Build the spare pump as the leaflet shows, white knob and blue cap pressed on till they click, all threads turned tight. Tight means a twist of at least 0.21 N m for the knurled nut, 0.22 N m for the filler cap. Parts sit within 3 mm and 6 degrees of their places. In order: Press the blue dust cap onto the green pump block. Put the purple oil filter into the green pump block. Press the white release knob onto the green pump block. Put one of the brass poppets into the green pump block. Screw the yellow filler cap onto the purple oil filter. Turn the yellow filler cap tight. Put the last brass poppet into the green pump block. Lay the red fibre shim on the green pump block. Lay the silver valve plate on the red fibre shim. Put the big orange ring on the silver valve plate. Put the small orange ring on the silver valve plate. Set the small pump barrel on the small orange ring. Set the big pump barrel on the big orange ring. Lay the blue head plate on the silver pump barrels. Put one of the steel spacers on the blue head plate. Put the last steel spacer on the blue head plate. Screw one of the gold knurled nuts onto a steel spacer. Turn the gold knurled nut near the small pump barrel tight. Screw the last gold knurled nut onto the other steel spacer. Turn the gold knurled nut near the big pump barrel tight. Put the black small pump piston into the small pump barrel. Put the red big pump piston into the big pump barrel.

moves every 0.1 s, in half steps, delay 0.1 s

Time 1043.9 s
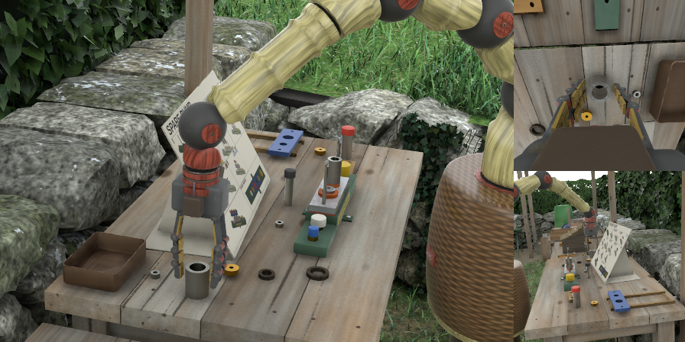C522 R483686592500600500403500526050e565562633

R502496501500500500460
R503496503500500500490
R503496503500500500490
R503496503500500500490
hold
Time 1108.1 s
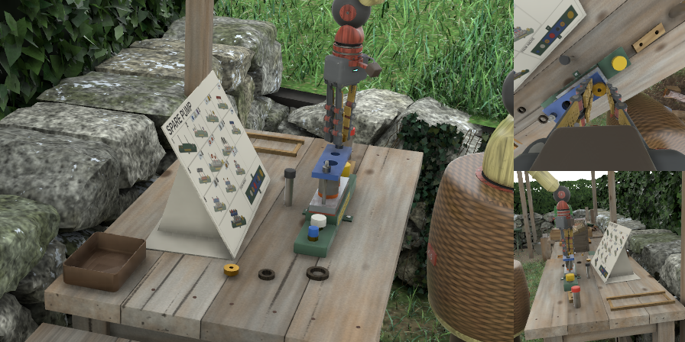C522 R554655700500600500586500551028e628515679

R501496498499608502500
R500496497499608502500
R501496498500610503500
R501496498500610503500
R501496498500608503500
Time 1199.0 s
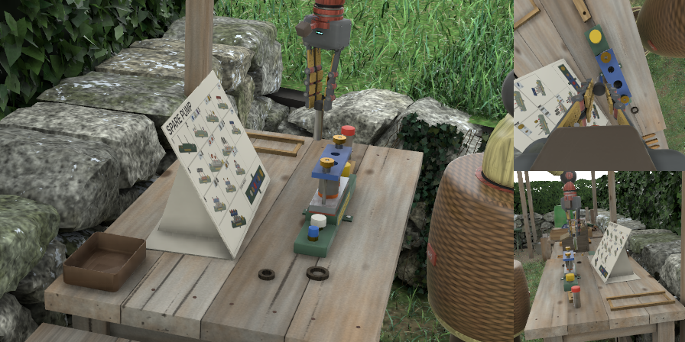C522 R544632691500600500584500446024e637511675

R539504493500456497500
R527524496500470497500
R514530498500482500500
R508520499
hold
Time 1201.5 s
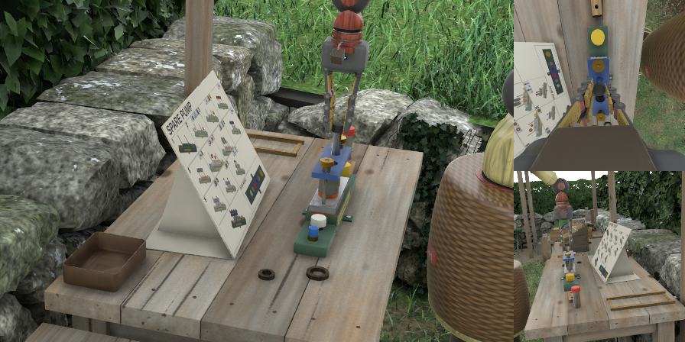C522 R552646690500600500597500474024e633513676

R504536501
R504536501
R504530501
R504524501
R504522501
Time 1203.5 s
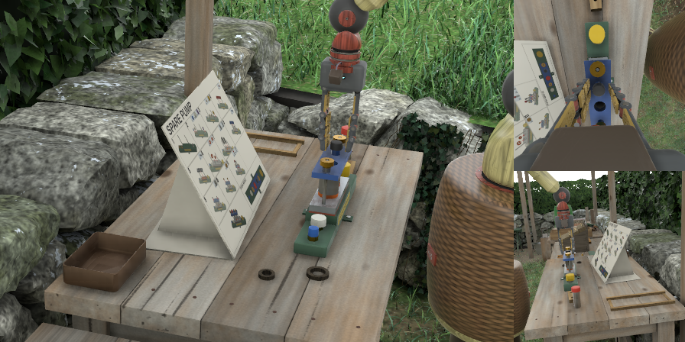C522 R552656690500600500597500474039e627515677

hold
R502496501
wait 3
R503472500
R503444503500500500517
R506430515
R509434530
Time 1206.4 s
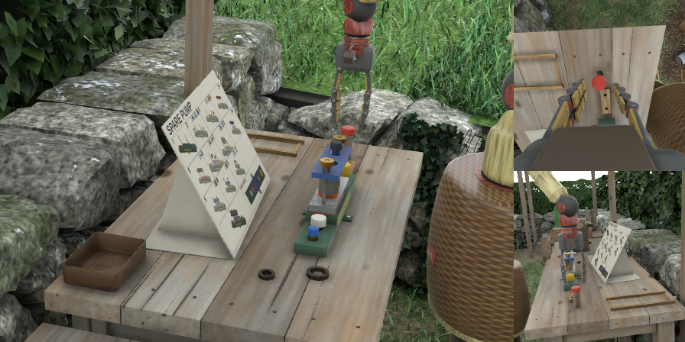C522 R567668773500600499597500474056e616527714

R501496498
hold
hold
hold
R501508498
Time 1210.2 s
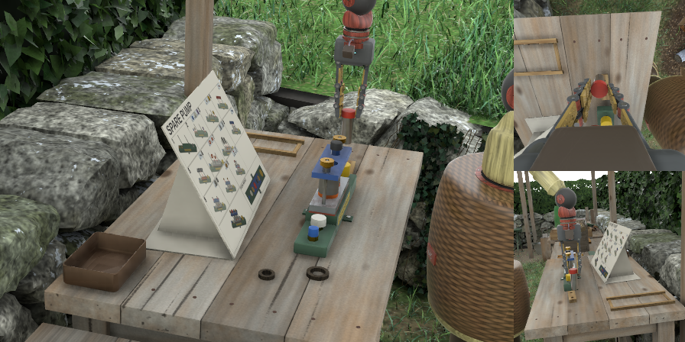C522 R564657756500600501597500474034e623519698

R483436409
R484436408
R484436408
R483438407
R481436408
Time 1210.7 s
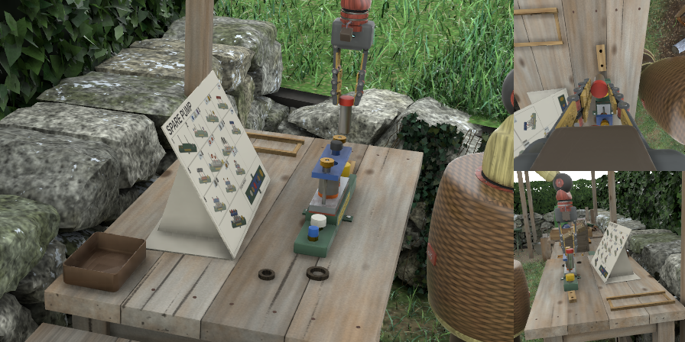C522 R559641731500600501597500474034e634513683

R484440408
R483452407
R482468404
R480480400
R479488396
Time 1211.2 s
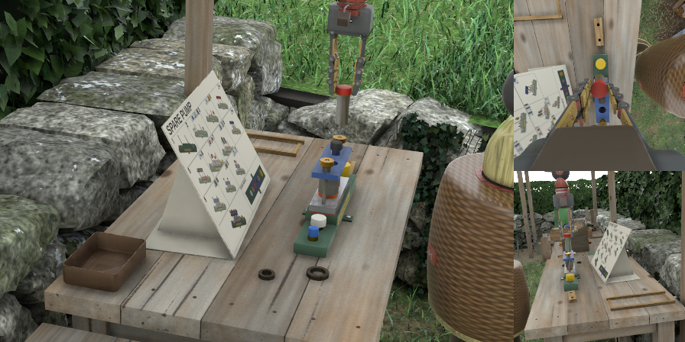C522 R554629706500600501597500475034e642511675

R477492394
R479496398
R484508415
R489520434
R493530461
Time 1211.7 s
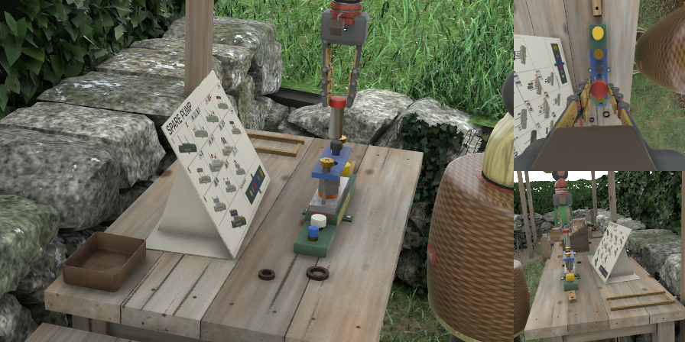C522 R549630680501600501597500475034e640511674

R497532482
R500520497
R502504501
hold
hold
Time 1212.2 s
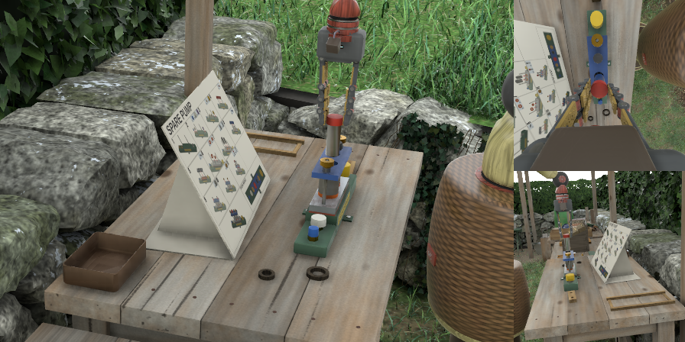C522 R548636676501600500597499475034e637512674

hold
hold
R500496503
R501496506
hold
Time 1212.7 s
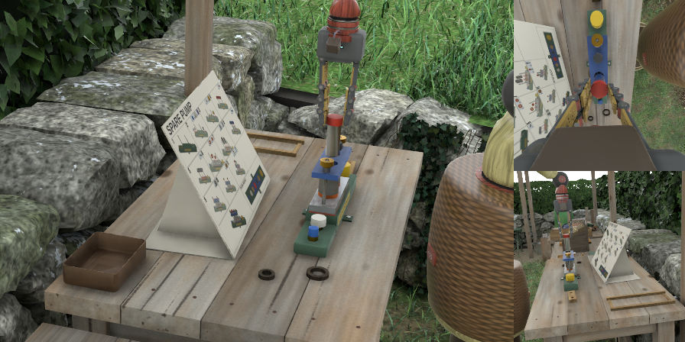C522 R548636676501600500597499475034e637512674

hold
hold
R502502501
R502508501
R502512501
R502512501
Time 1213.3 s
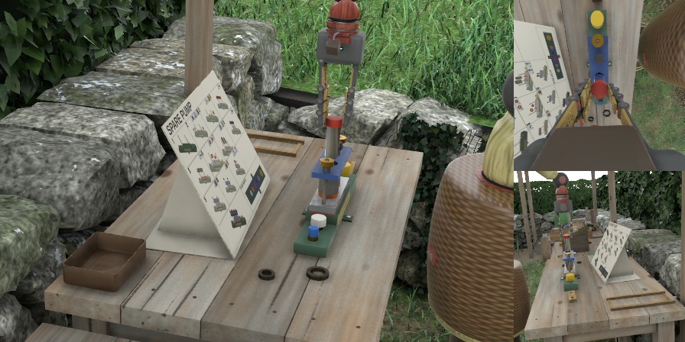C522 R548638676500600500597500475034e636512674

R503510503499500502500
R504508501
R504506501
R502506501
R502506501
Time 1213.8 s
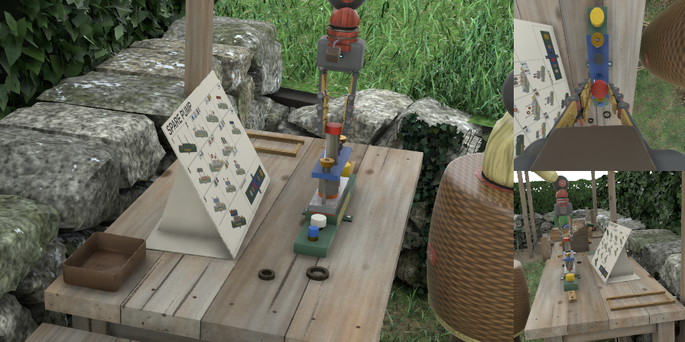C522 R548642676500600500597500475034e634513674

R502506501
hold
hold
hold
hold
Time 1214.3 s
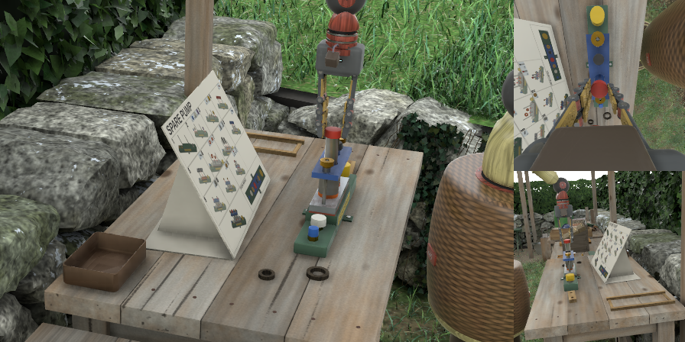C522 R548643676500600500597500474034e633513674

hold
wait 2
R504508501
R504520501
R502526501
R502530501
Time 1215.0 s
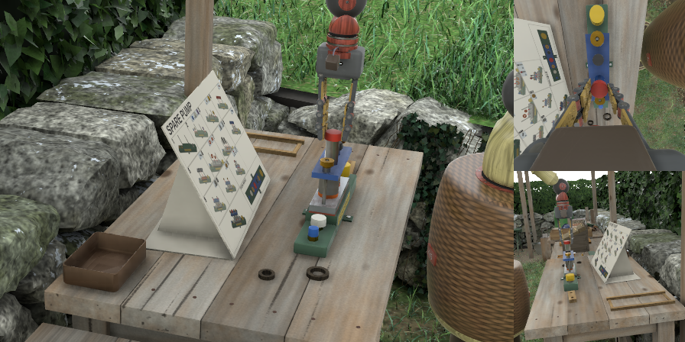C522 R548646676500600500597500474034e631513674

R503536503
R504536501
R504532501
R504528501
R504524501
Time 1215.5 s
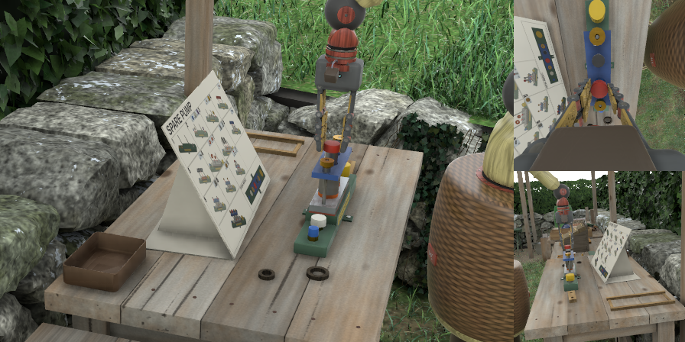C522 R548652676500600500597500474034e627515674

R504522501
R504522501
R504520501
R504516501
hold
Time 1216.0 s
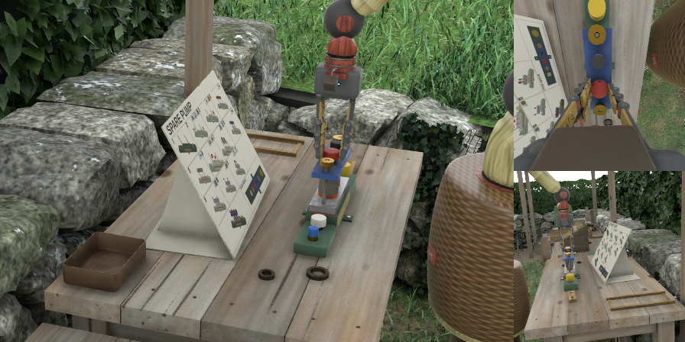C522 R548655676500600500597500474034e625516674

hold
R504506501
R504500501500500500515
R504498501
hold
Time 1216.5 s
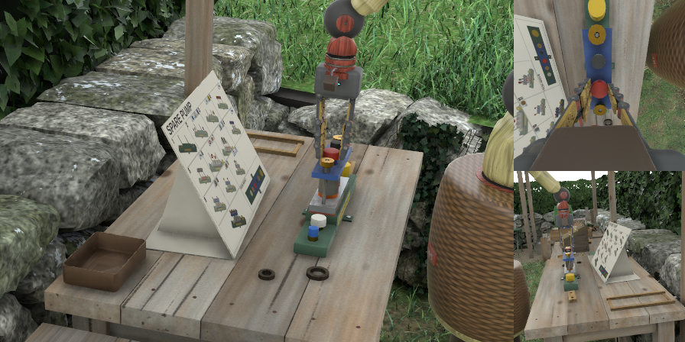C522 R548655676500600500597500474034e626516674

Re486496502
hold
hold
hold
hold
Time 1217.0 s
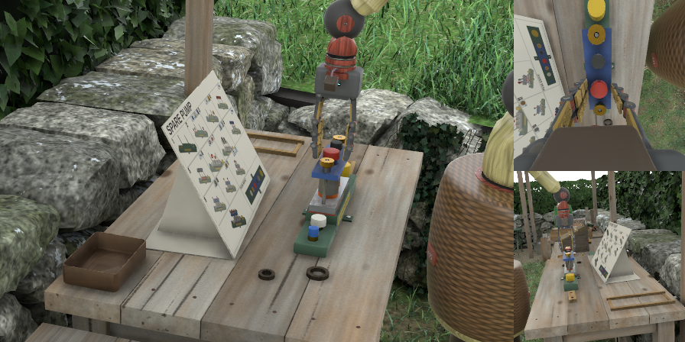C522 R548656676500600500597500474049e625515674

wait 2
R502474501
R502452501
R502438501
R503434503500500500540
R502432501501500498540
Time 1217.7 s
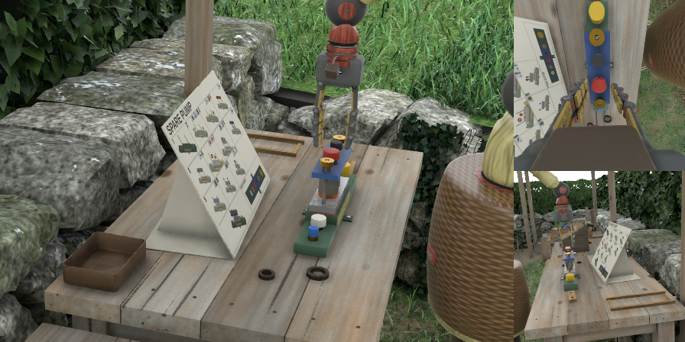C522 R548646676499600500597501474049e633513674

R502428501501500498540
R500418503498500499540
R500414503498500499537
R502428501
R502448501
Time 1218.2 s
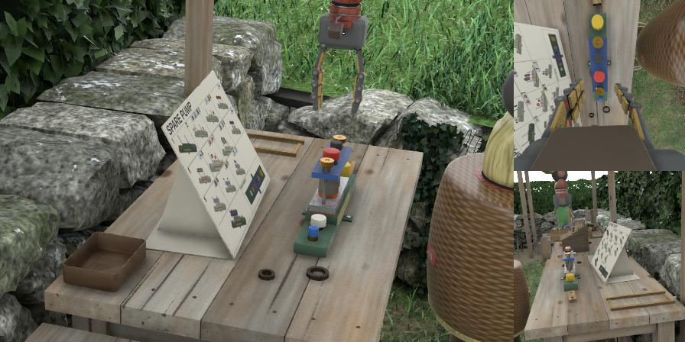C522 R548625677500600500597500475073e643510673

R502472501
hold
hold
hold
hold
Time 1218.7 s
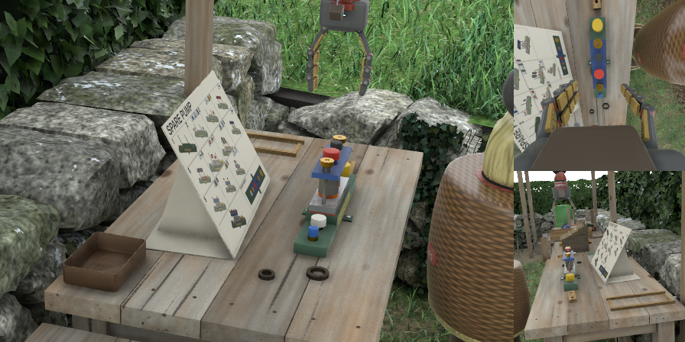C522 R548620676500600500597500475090e644510673

hold
hold
hold
hold
hold
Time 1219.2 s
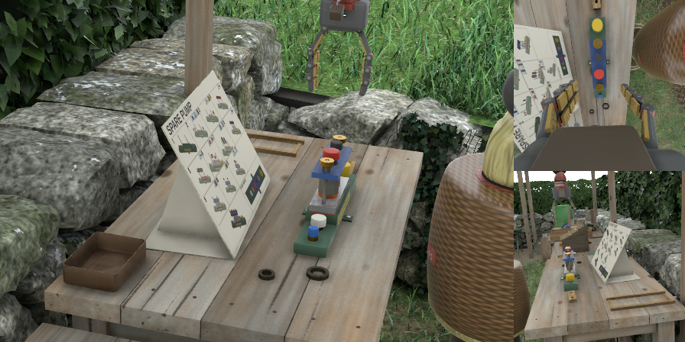C522 R548620676500600500597500475090e644510673

hold
hold
hold
hold
hold
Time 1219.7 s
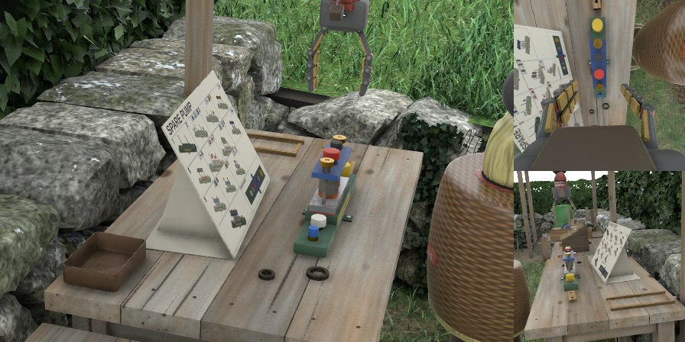C522 R548620676500600500597500475090e644510673

done
